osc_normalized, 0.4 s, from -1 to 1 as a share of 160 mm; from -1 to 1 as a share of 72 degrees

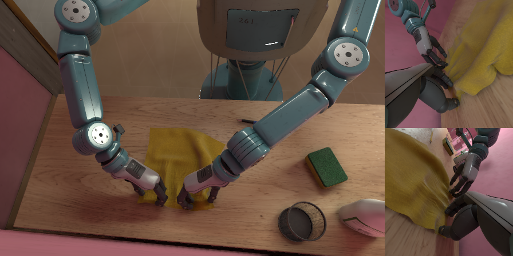R 680 -283 16, 35 -2 -94, 27 96 9, 36, tips 14 23 124, 21 72 126, 4 75 125. L 683 -147 16, 39 2 -92, -20 98 -7, 36, tips 14 -22 124, 21 -70 125, 3 -75 125. Camera 794 -104 717, -41 -11 -91, -8 99 -8

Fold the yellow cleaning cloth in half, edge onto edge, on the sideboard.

[0.003, -0.029, 0.001, 0.000, 0.000, 0.000, -0.15, 0.004, -0.042, -0.004, 0.002, -0.018, -0.003, 0.000, 0.000, 0.000, 0.000, 0.035, 0.000, 0.000, 0.000, 0.000, -0.13, 0.003, 0.017, 0.001, -0.001, 0.011, 0.004, 0.000, 0.000, 0.000]
